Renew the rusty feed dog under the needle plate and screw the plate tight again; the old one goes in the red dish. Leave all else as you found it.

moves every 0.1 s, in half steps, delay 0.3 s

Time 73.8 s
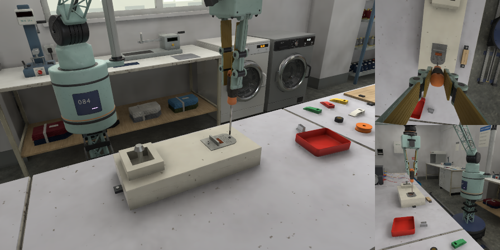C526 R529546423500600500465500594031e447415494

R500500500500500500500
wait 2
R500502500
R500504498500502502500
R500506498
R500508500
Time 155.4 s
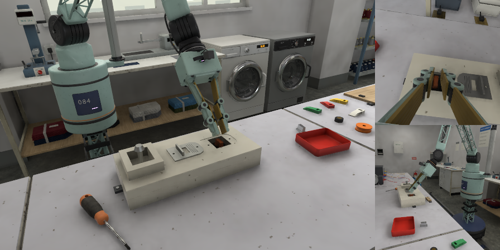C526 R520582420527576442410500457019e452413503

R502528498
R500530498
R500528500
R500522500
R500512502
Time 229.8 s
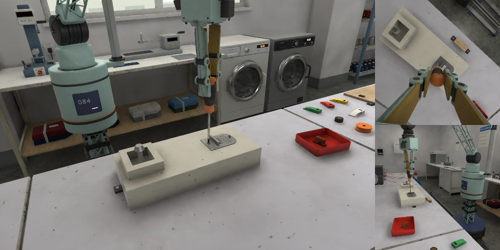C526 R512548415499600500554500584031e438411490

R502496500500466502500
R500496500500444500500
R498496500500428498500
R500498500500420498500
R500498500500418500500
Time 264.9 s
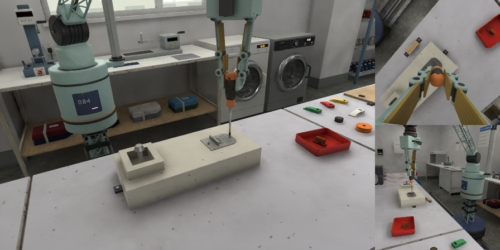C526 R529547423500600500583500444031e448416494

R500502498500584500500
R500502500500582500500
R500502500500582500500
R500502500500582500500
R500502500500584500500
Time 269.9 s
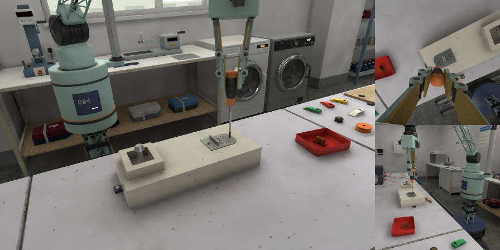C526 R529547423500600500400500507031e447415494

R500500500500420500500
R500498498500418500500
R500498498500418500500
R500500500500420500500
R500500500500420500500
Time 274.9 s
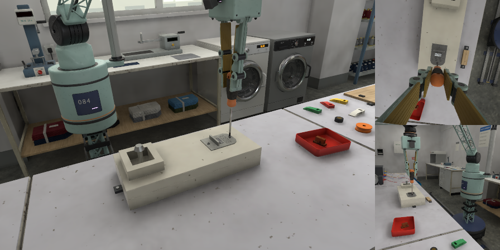C526 R529548423500600500465500594031e448416494

R500502498500584500500
R500502498500566500500
R500502500500532500500
hold
hold
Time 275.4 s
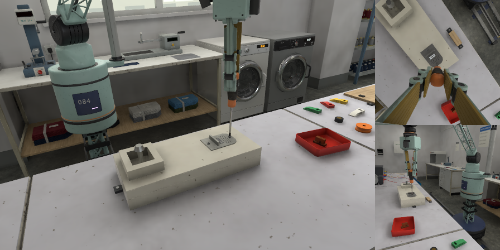C526 R529548423500600500540500592031e448416494

R500498500500484500500
R500496500500464500500
R500494500500444500500
R500496500500428500500
R500498500500420500500
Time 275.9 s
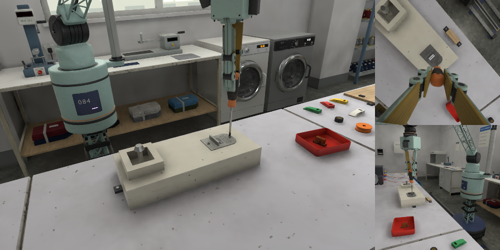C526 R529547423500600500540500592031e448416494

R500500500500418500500
R500500500500418500500
R500500500500420500500
R500500500500420500500
R500498500500420500500
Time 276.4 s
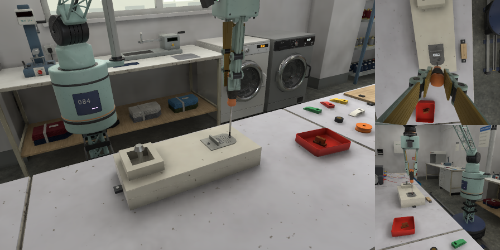C526 R529547423500600500472500596031e448416494

R500498500500418500500
R500500500500418500500
R500500500500420500500
R498500500500420500500
R498498500500418500500
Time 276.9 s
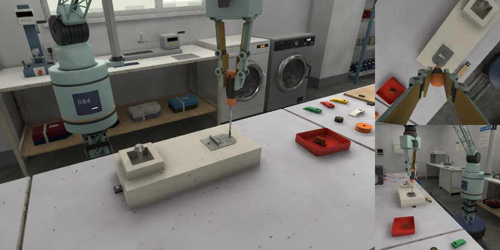C526 R529547423500600500414500551031e448415494

R500500500500418500500
R500500500502420500500
R500500500500420500500
R500500498500420500500
R500498500500418500500
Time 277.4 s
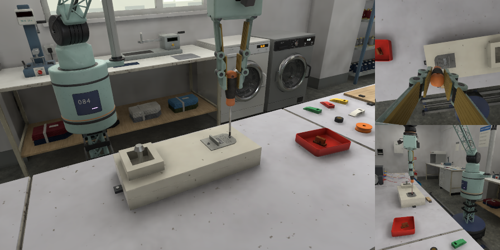C526 R529547423500600500403500477031e447415494

R500500500500418500500
R500500500500420500500
R500500500500420500500
R500500500500418500500
R500498500500418500500
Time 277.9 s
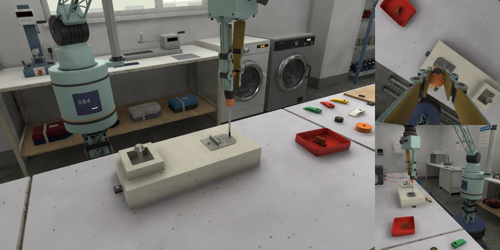C526 R529547423500600500445500417031e447415494

R500498498500420500500
R500500498500420500500
R500502500500420500500
R502502500500418500500
R502502500500418500500
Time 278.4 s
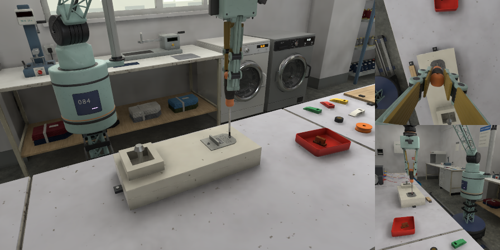C526 R529547422500600500517500401031e447415494

R500504500500420500500
R500504500500420500500
R500504500500418500500
R500504500500436500500
R500502500500470500500
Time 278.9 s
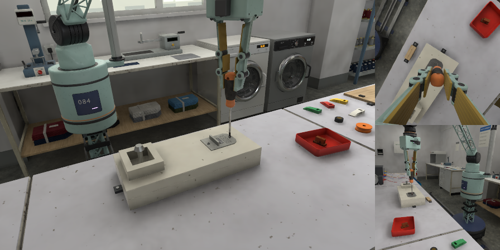C526 R529547423500600500580500440031e448416494

hold
hold
hold
R500502500500534500500
R500502500500570500500
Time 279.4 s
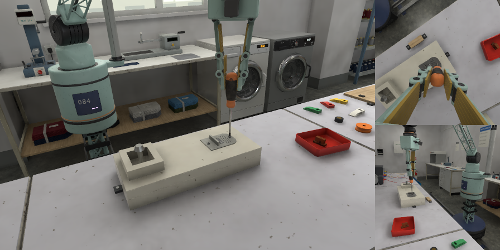C526 R529548422500600500596500473031e448416494

R500502500500584500500
R500502500500584500500
R500502500500584500500
R500502500500584500500
R500502500500584500500
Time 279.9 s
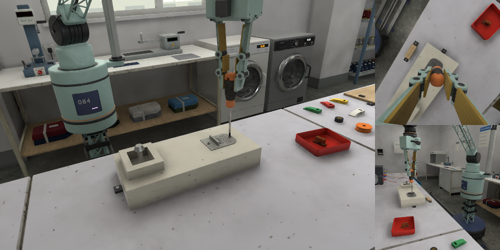C526 R529548423500600500573500432031e448416494

R500502500500584500500
R500502500500584500500
R500502500500584500500
R500502500500584500500
R500502502500584500500
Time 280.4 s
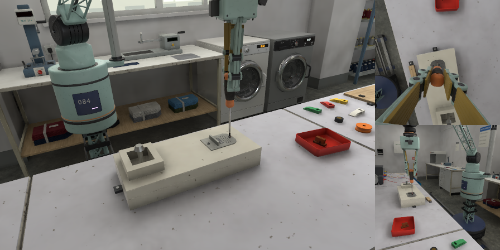C526 R529548423500600500511500401031e448416494

R500502500500584500500
R500502500500582500500
R500502500500582500500
R500502500500584500500
R500502500500584500500
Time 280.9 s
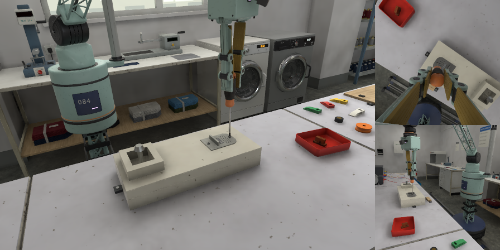C526 R529548423499600500432500427031e448416494

R500502500500584500500
R500502500500584500500
R500502500500584500500
R500502500500582500500
R500502500498582500500
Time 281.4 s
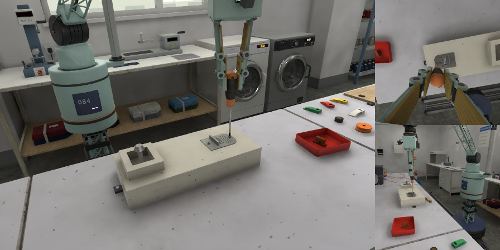C526 R529548423500600500400500496031e448416494

R502502500500584500500
R500502500500584500500
R500502500500584500500
R500502500500584500500
R502502500500584500500
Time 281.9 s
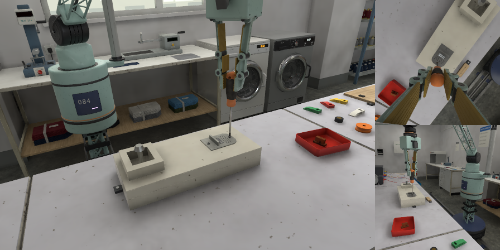C526 R529548423500600500426500568031e448416494

R502502500500582500500
R500502500500582500500
R500502500500584500500
R500502498500584500500
R500502500500564500500
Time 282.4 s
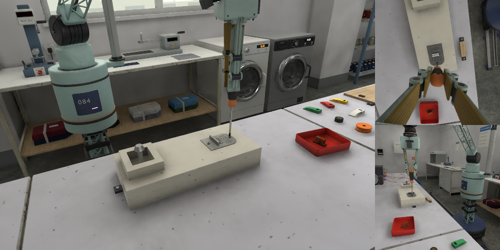C526 R529548423500600500495500600031e448416494

R500502500500532500500
hold
hold
R500498500500484500500
R500496500500466500500
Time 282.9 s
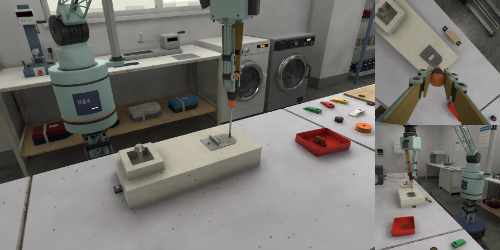C526 R529548423500600500547500588031e448416494

R500494500500444500500
R500496500500426500500
R500498500500420500500
R500500500500420500500
R500500500500420500500
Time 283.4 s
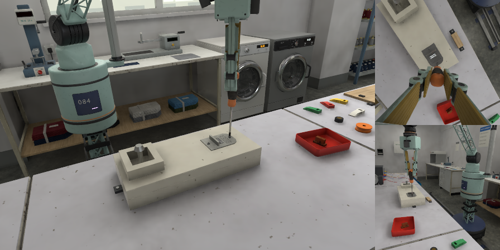C526 R529547423500600500518500598031e448416494

R500500500500418500500
R500500500500418500500
R500498500500418500500
R498498500500420500500
R498500500500420500500
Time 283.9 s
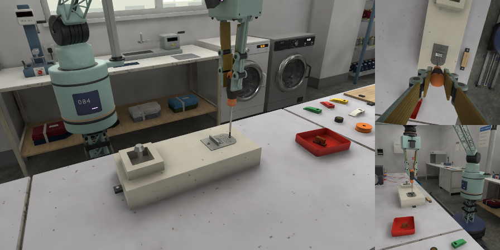C526 R529547423500600500445500583031e448416494

R500500500500420500500
R500500500500420500500
R500500500500418500500
R500500500500418500500
R500498500500418500500
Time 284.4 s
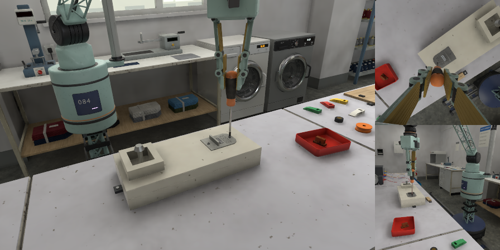C526 R529547423500600500403500523031e447415494

R500498500500420500500
R500500500500420500500
R500500500500420500500
R498500500500418500500
R500498498500418500500
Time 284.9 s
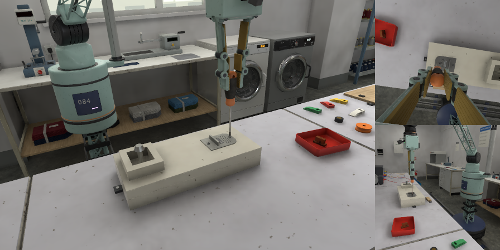C526 R529547423500600500414500450031e447415494

R500500498500420500500
R500500500500420500500
R500500500500418500500
R500498500500418500500
R500500500500420500500
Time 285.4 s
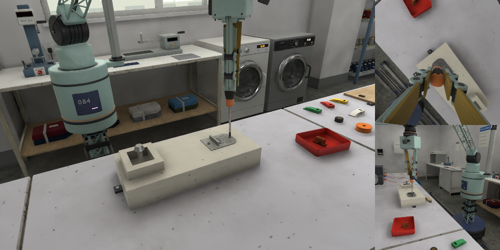C526 R529547423500600500472500404031e447415494

R500500500500420500500
R502502500500420500500
R502504500500418500500
R500504500500418500500
R500504500500420500500
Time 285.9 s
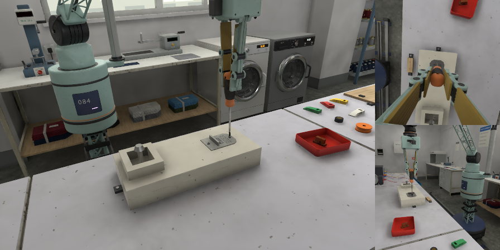C526 R529547423500600500546500411031e447415494

R500504500500420500500
R500504500500436500500
R500502500500470500500
hold
R500502500500500500500
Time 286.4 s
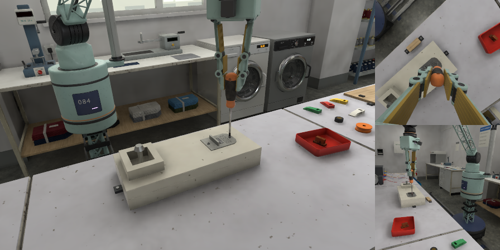C526 R529548423500600500594500466031e448416494

hold
hold
R500502500500536500500
R500502500500570500500
R500502500500584500500
R500502500500584500500
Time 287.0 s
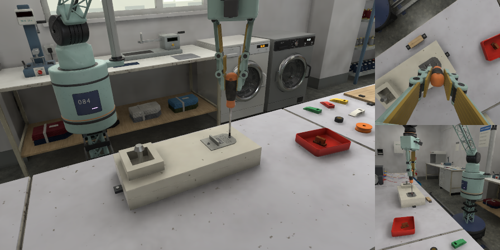C526 R529548423500600500596500473031e448416494

R500502500500584500500
R500502500500584500500
R500502500500584500500
R500502500500584500500
R500502500500584500500
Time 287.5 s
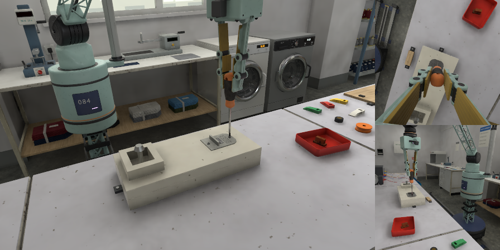C526 R529548423500600500555500416031e448416494

R500502500500584500500
R500502500500584500500
R500502500500582500500
R500502500500582500500
R500502500500584500500
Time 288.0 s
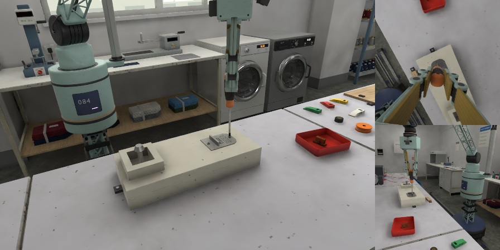C526 R529548423500600500479500402031e448416494

R500502500500584500500
R500502500500584500500
R500502500500584500500
R500502500500584500500
R500502500500582500500
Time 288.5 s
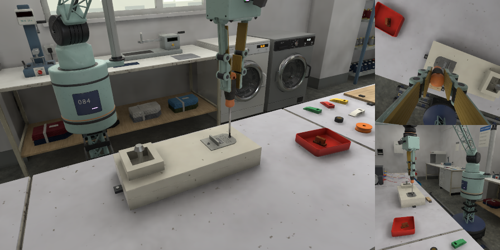C526 R529548423500600500417500445031e448416494

R500502500500582500500
R500502500500584500500
R502502500500584500500
R502502500498582500500
R502502500500582500500
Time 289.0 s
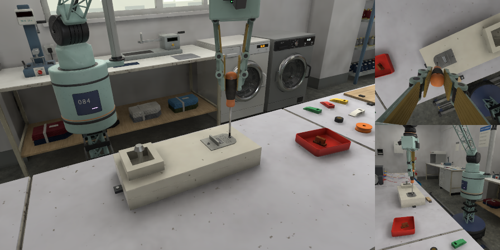C526 R529548423500600500402500519031e448416494

R500502500500584500500
R500502500500584500500
R500502500500584500500
R500502500500584500500
R500502500500584500500
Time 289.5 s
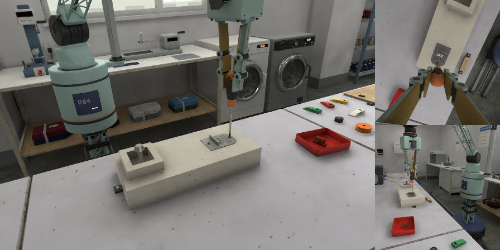C526 R529548423499600500444499583031e448416494

R500502500500584500500
R500502498500584500500
R500502498500564500500
R500502500500530500500
hold
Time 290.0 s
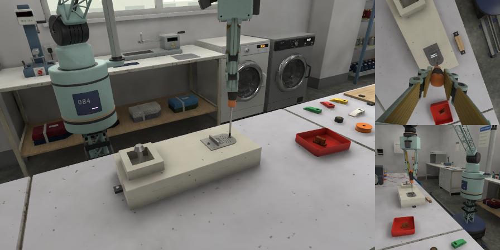C526 R529548423500600500519500598031e448416494

hold
hold
R502498498500484500500
R500496500500466500500
R500494500500444500500
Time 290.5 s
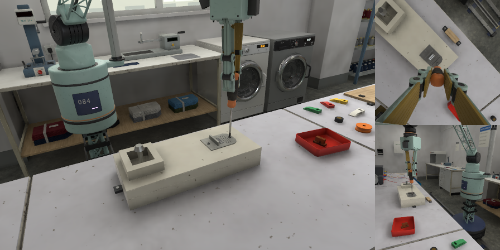C526 R529548423500600500546500589031e448416494

R500496500500428500500
R500498500500420500500
R500500500500420500500
R500500500500420500500
R500498500500420500500
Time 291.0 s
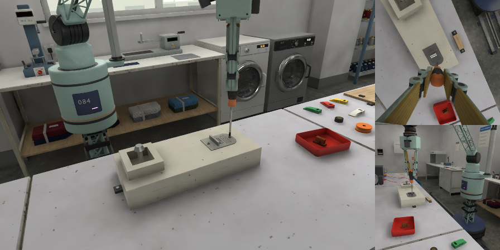C526 R529547423500600500510500600031e448416494

R500500500500418500500
R500498500500418500500
R500500500500418500500
R498500500500420500500
R498500500500420500500
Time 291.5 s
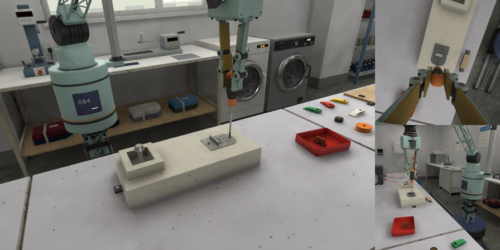C526 R529547423500600500439500579031e448416494

R500498500500420500500
R500500500500418500500
R500500500500418500500
R500500500500420500500
R500498500500420500500
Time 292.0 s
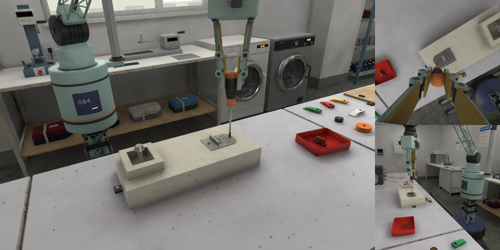C526 R529547423500600500401500515031e447415494

R498500500500418500500
R498500500500418500500
R500500500500420500500
R500498500500420500500
R500500498500418500500
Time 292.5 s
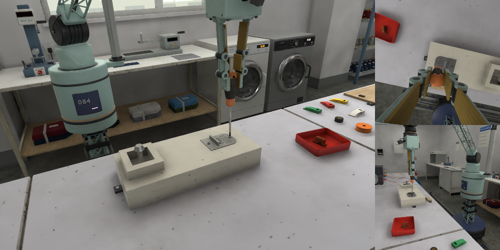C526 R529547423500600500418500443031e447415494

R500500498500418500500
R502500500500420500500
R500498500500420500500
R500498500500418500500
R500500500500418500500
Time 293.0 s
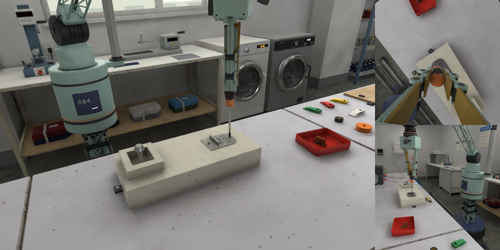C526 R529547422500600500480500402031e447415494

R502504500500420500500
R502504500500420500500
R500504500500418500500
R500504500500418500500
R500504500500420500500
